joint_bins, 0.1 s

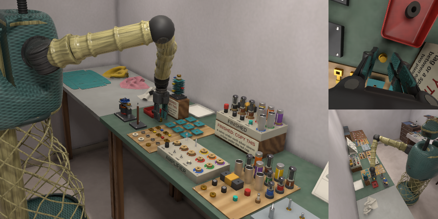R joints 113 38 37 110 97 48 -29, 677 -227 33, 0 1 -100, 100 0 0, 36. Torso joints 696. Base. Camera -321 -1737 819, 52 77 -38, 83 -55 2

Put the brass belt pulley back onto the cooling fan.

127 127 128 127 127 127 128 83 128 128 128 128
